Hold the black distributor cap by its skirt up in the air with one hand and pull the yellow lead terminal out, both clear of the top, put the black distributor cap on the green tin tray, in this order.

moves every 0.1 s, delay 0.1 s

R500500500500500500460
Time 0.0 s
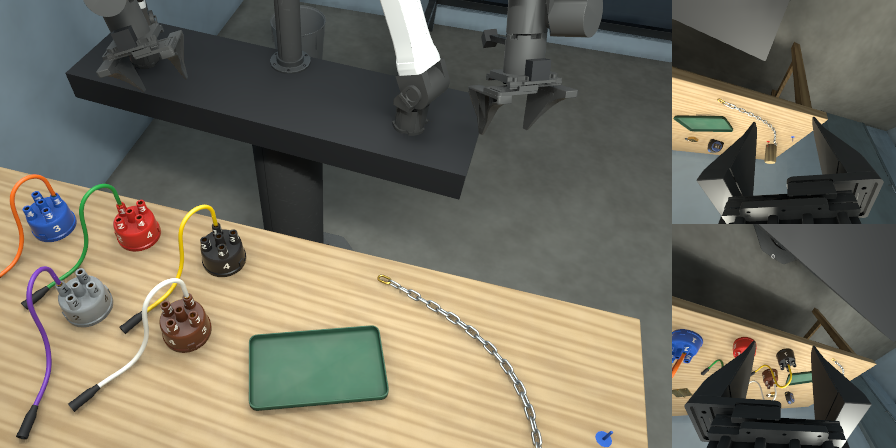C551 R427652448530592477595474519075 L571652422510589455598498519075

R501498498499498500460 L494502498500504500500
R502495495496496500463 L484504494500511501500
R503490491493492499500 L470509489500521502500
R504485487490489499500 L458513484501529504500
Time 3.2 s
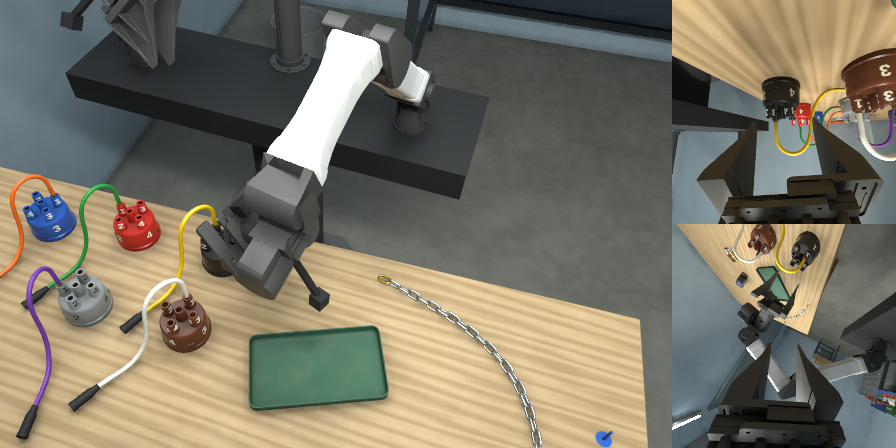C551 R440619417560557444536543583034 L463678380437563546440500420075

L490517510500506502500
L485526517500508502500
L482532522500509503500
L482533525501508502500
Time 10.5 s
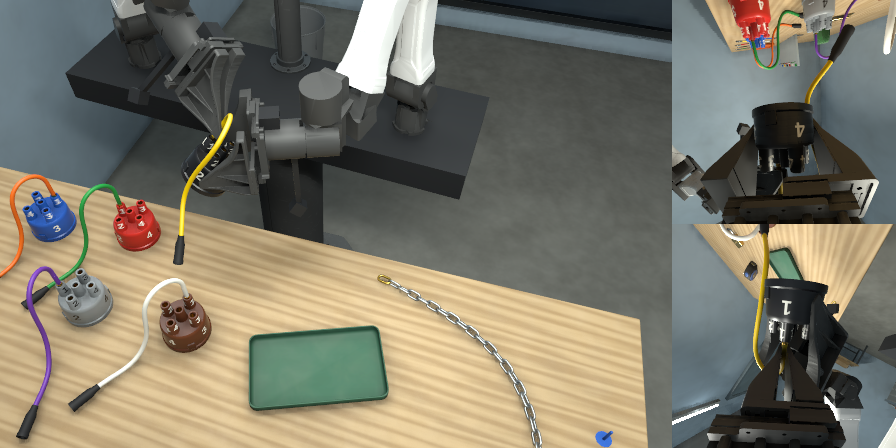C551 R461634398557541429550551570006 L450647397401500488512492401069

R527410499467502479500 L503536514518490491500
R528411500472495481500 L502535514514497491500
R530413501477488484500 L501535513509505491500
R531414502481481486500 L501532512505510491500
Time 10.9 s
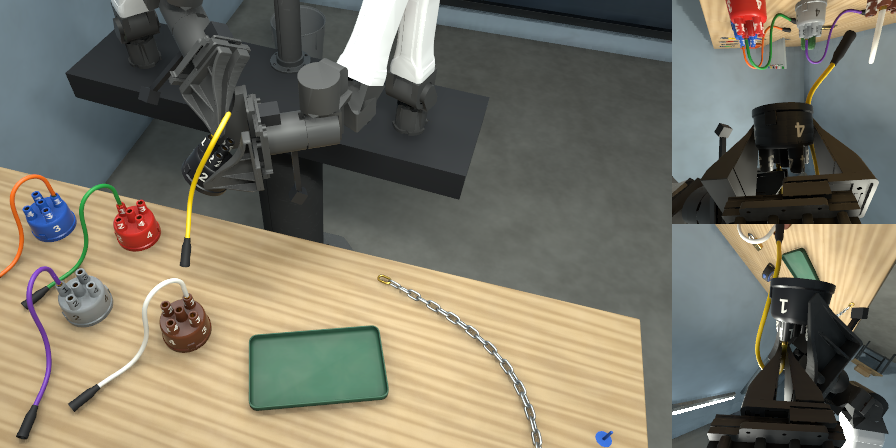C551 R461633397550534421557555560006 L451647397403500478522498403069

R532415502484476487500 L500530510502515491500
R532415500486474488500 L499526506500516492500
R532418498486474488500 L499525502499516492500
R532424498486474489500 L500527501500514492500
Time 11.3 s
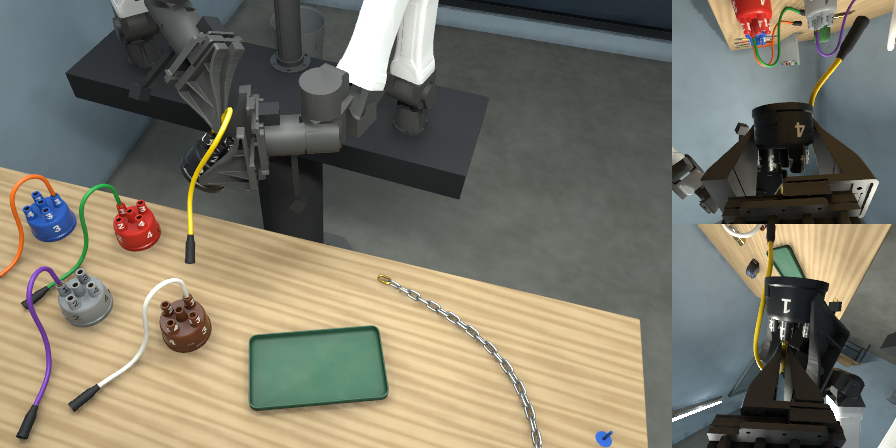C551 R461632399560542432548549573006 L450646398400498493508488401069

R532428498486477488500 L501530501503510492500
R531428498482484486500 L501532503508503491500
R530426496476492484500 L503533504513496491500
R529425494472499483500 L503535505517491491500
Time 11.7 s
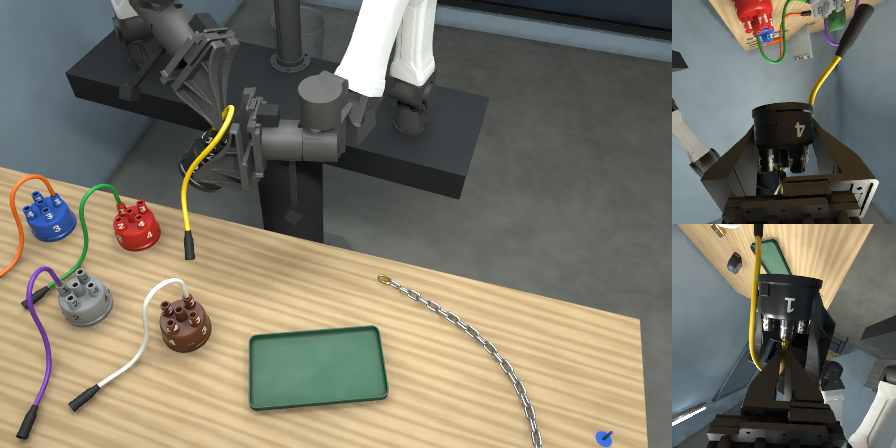C551 R462632399566547442539544581006 L450645397400499503497480402069

R528424495468504482500 L504537508521487491500
R521428497469508483500 L504535515521487492500
R508450500476512486500 L504522512517486494500
R500477499485513490500 L503508507511486497500
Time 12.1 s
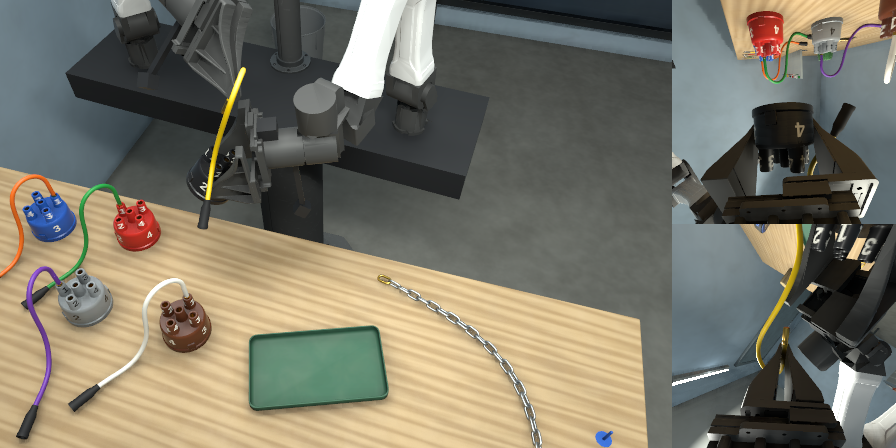C551 R468614397566520428552557563006 L450655399401508490510500401069

R499496500492512493500 L502499504506488500500
L501495502503492501500
hold
L500495501
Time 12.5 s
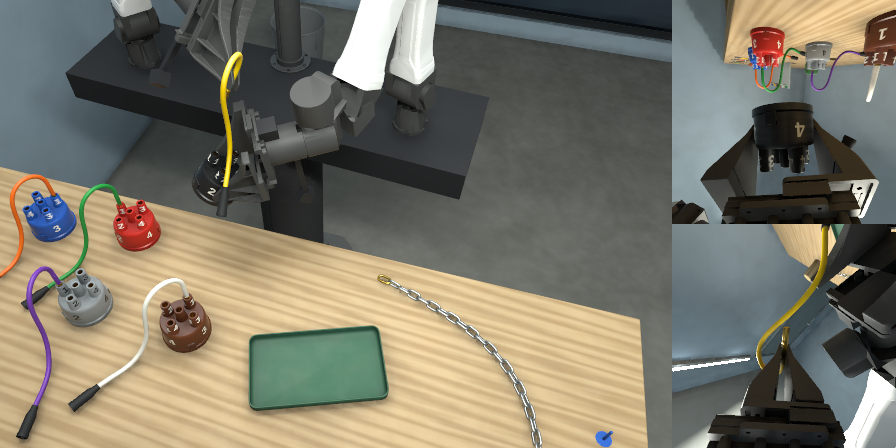C551 R468613397558509419563559551006 L451658400403512478523508403069

hold
hold
hold
hold
hold
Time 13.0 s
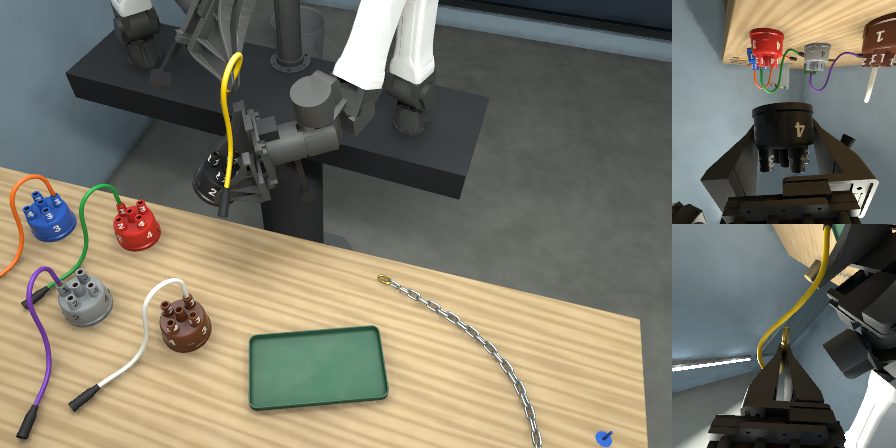C551 R468613397558509419563559551006 L451658400403512477524509403069

R486497503501502499500 L510488500500498500500
R471500503506504499500 L522483498500495497500
R456506504511506500500 L535479494501491495500
R448513500516508500500 L544480485501488493500
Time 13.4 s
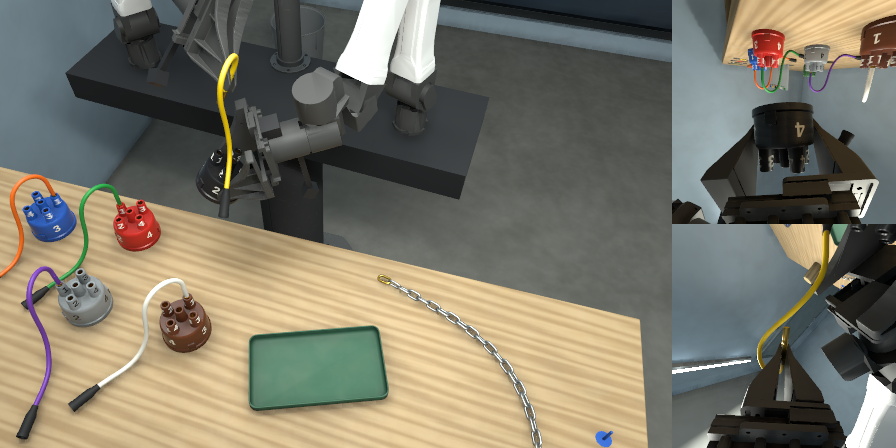C551 R465613397557511418563557552006 L454657400404515476526510404069

R455526494519509500500 L544489473502486491500
R470539487521510500500 L539496460502485489500
R486544481520509500500 L530500447501485489500
R495549476520510500500 L524500438500485490500
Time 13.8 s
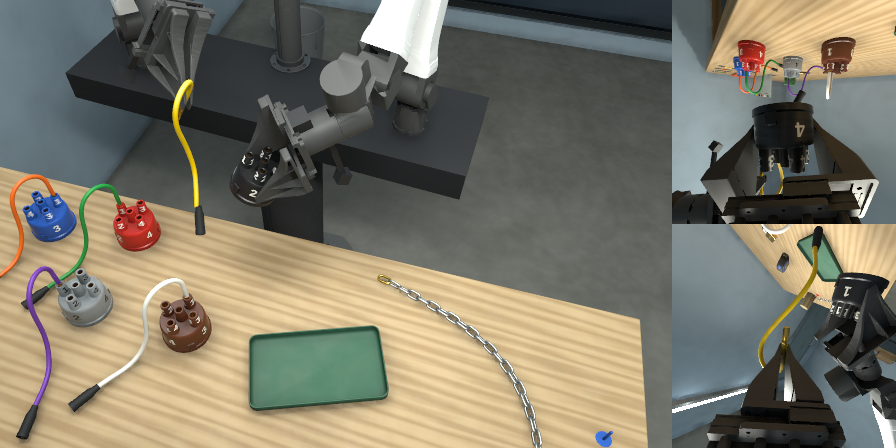C551 R450623396548530418568546557006 L469655394411528463541511409069

R498553474521510501500 L520504435500485490500
R498555474522510501500 L520509435501484489500
R497556473522510501500 L521513436502484488500
R497556474522511501500 L522515436503485488500
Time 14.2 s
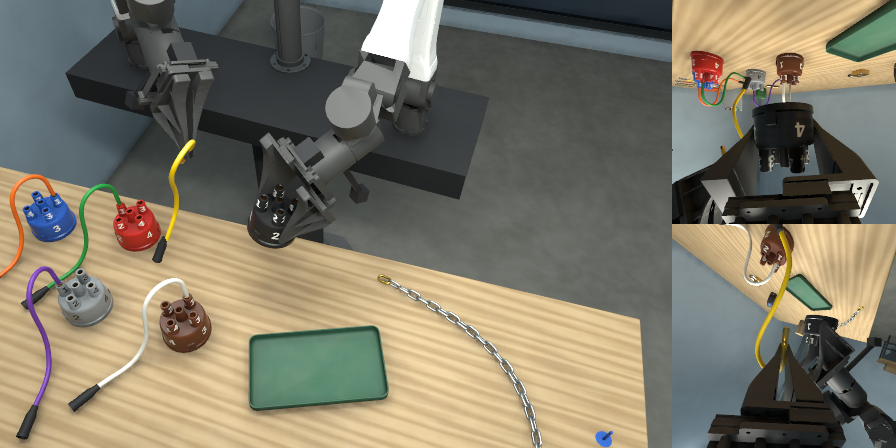C551 R449640389539550423574532559006 L477658374423540450557507418069

R499557477522511502500 L521515437502486489500
R501556483522511502500 L520515440501487490500
R504555491521510502500 L519518446500488492500
R506554497521510502500 L519521451500490493500
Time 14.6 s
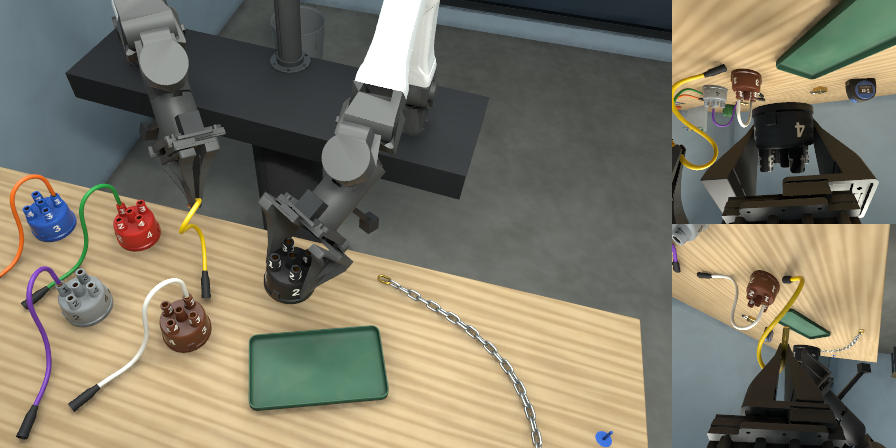C551 R450659381531569435580518557006 L484665354439552440570501429069

R507553503521510502500 L518523457499492495500
R508551506520510502500 L516523462498494496500
R509545508517508502500 L513521467497495497500
R510537508514506501500 L510517471497496498500
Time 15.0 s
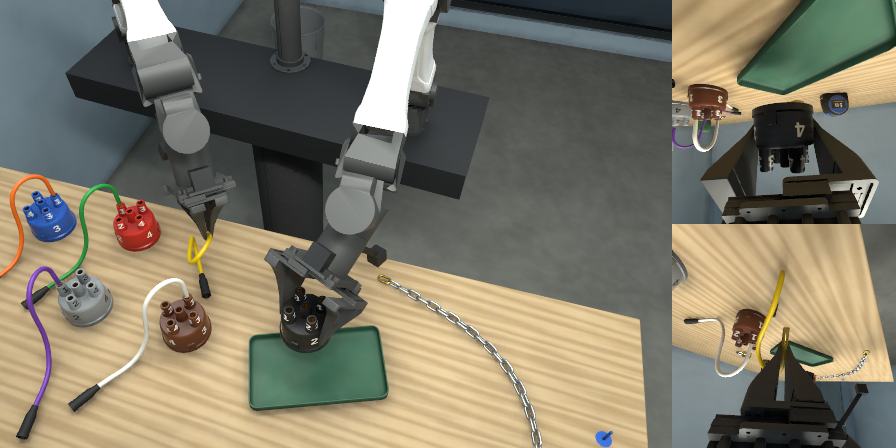C551 R452676381523583450586506551006 L490674341449557436577497436069

R507525506509504501500 L506508477496497499500
R504515504
R502509503
hold
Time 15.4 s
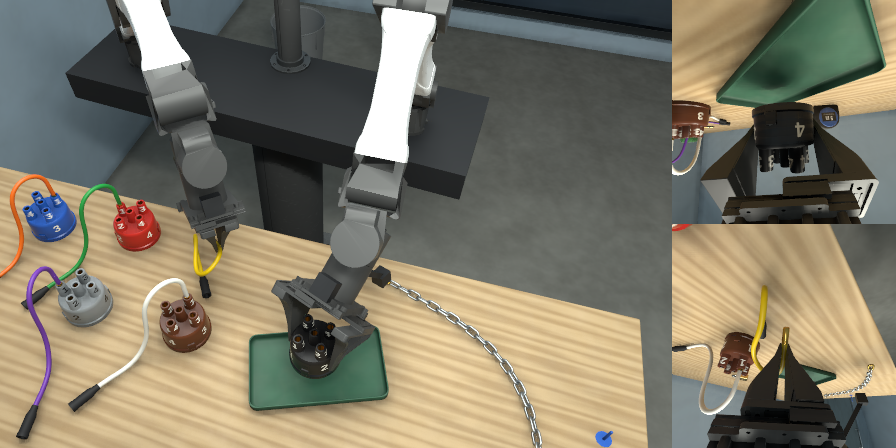C551 R454684383521588458589501546006 L492681336453559435579496439069

hold
hold
R504514503 L501501490497500500500
R507520504502501501500 L502510492498500501500
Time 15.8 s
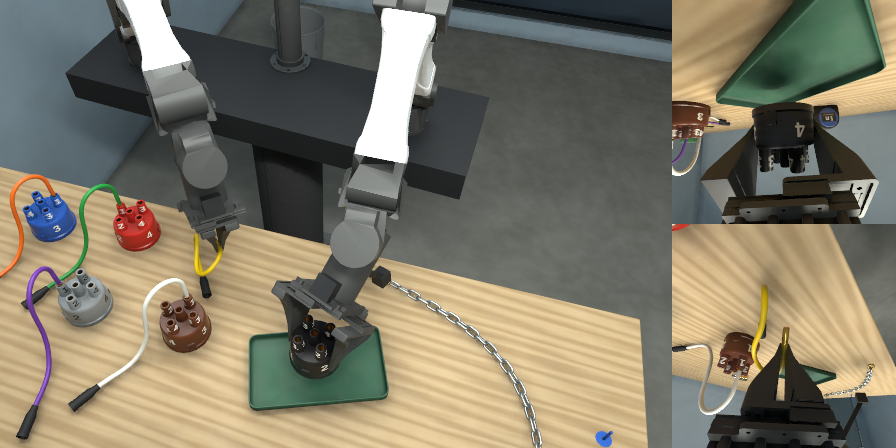C551 R454684383521588458589501546006 L492681336453559435579496439069

R508524503502501501500 L502516493500500501500
R508525503 L502518494500500502500
R507528504502501501500 L500517495
R506530505 L499516495
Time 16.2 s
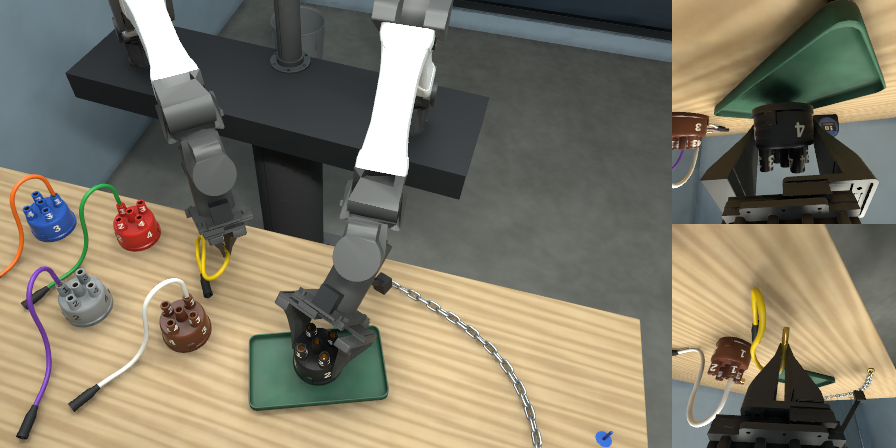C551 R457688383521588458589501546006 L493687336453561436579497439069

R505530506 L499515496
R504528506503501501500 L500515498
R503522505 L500512499
hold
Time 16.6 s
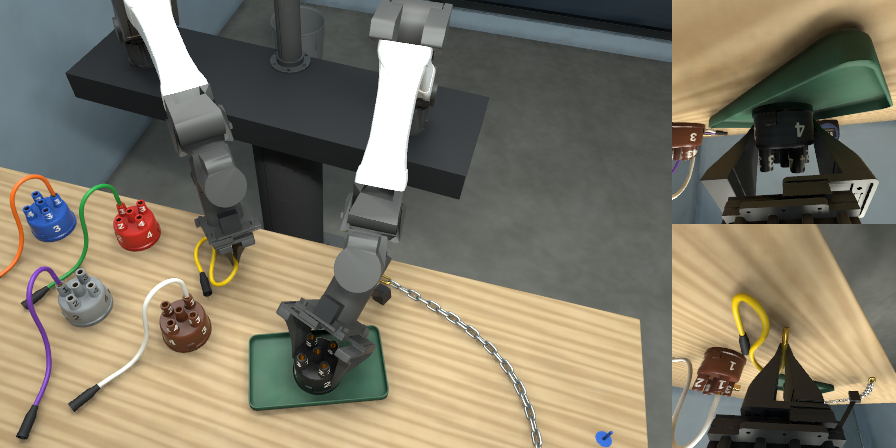C551 R460694383521589459589500546006 L493691334452559435579497439069

hold
hold
hold
hold
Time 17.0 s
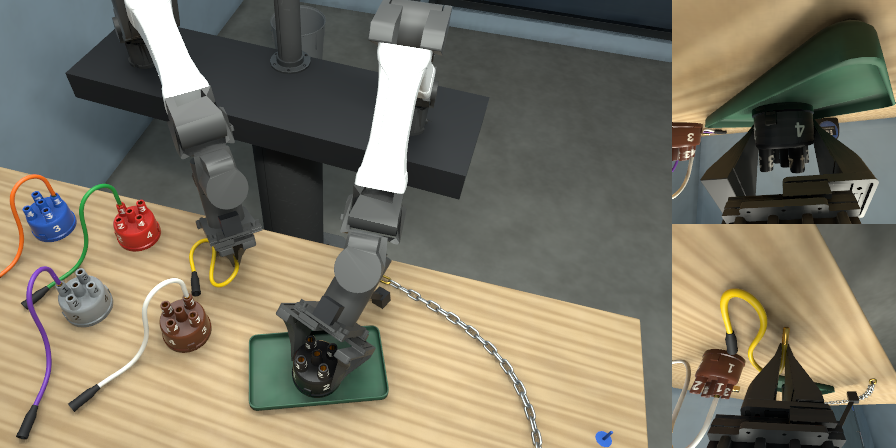C551 R460694383521588458589500545006 L493691334452558434579496439069

hold
hold
hold
R500515504502501501518 L502512504503500500510
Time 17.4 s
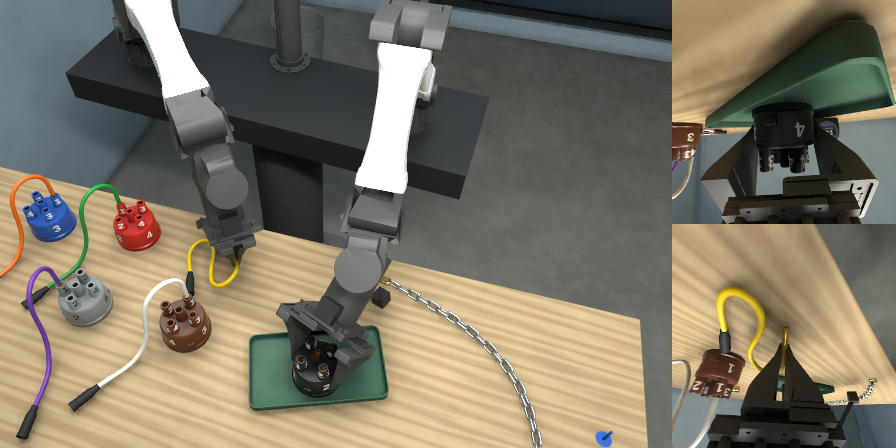C551 R460694383521588458589500545006 L493691334452558434579496439069

R501514504 L502511504
L501510504
R500512504 L502508504
R498503503 L506502509
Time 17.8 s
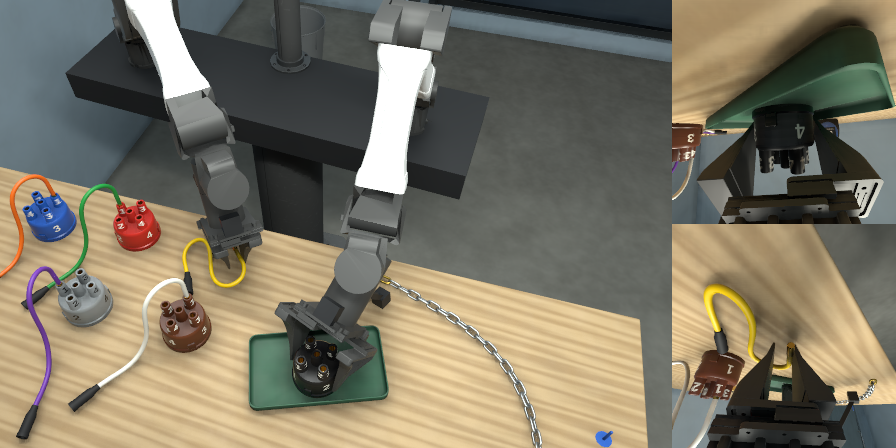C551 R460695383521589459589500545024 L493691334452558434579496439075

R498494504 L510495515
R498481506 L513485521
R497466506 L515472522
R496452508 L516460521
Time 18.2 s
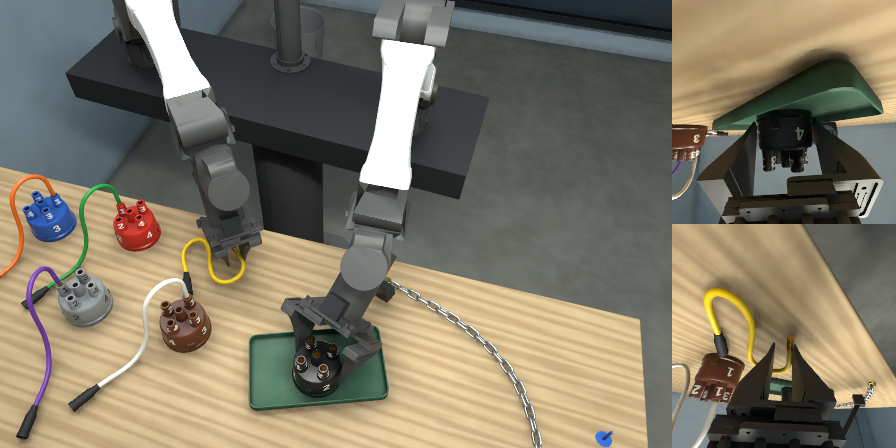C551 R459695385520590461589500545024 L496691338453560436580498440075

R495441511 L518455522
R494436514 L519454526
R493441519 L520456528
R491452521 L518461527
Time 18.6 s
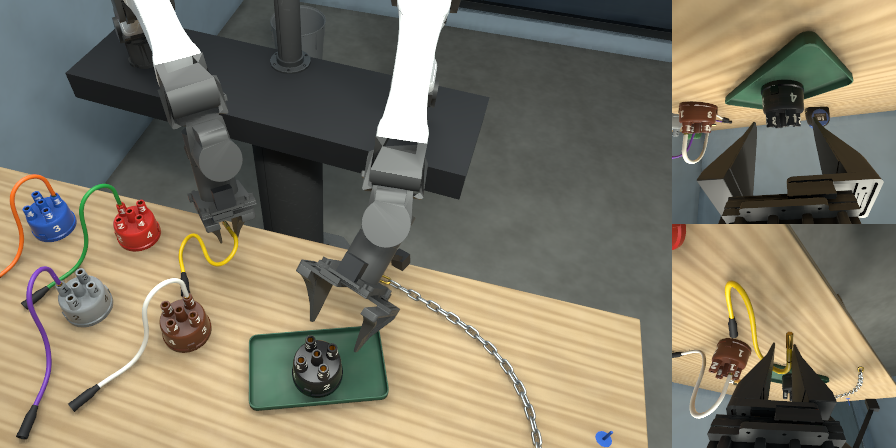C551 R457680389520590461589500545024 L501677344452559434580497440075

R492465520 L515467524
R494479515 L509479517
L505489511
hold
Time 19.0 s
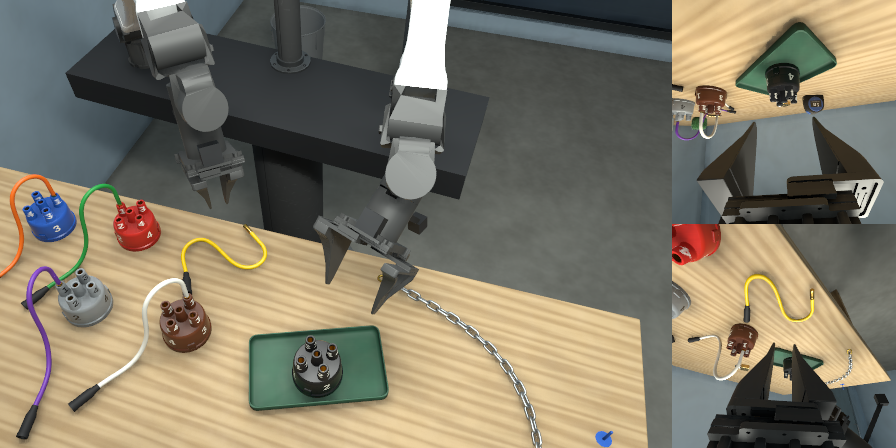C551 R455668394521589460589500545024 L506665351453559435580497440075

hold
hold
hold
hold
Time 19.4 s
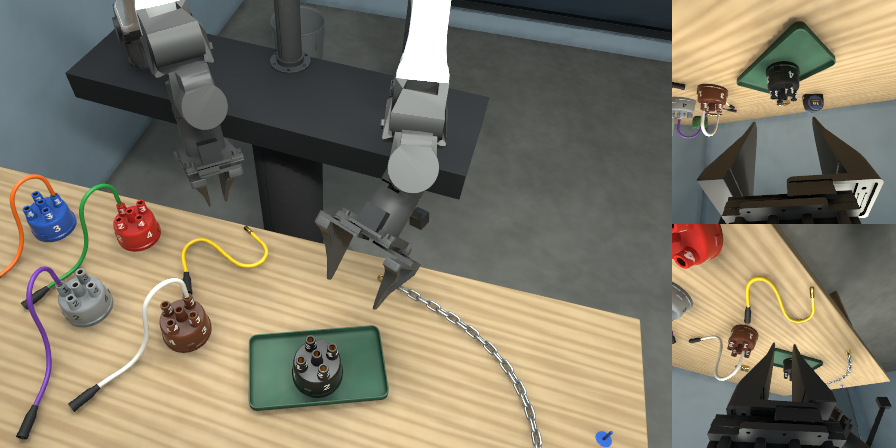C551 R455667394520590460589500545024 L507664351453559435580497440075

hold
hold
hold
hold
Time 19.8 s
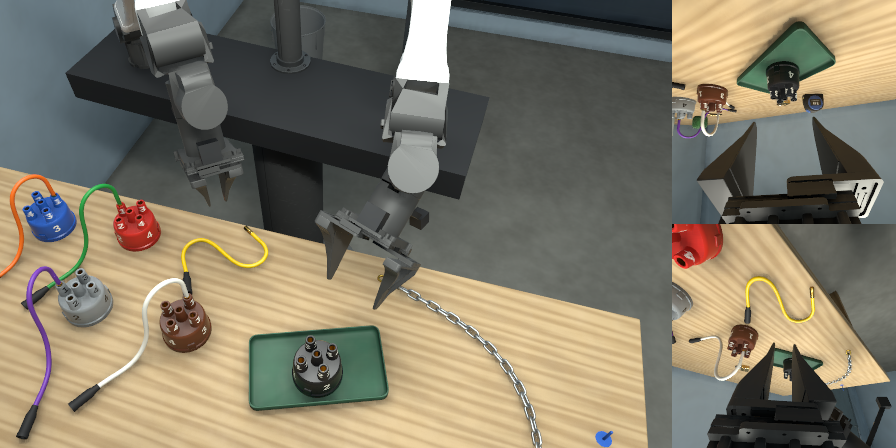C551 R455667394520590460589500545024 L507664351453559435580497440075

done
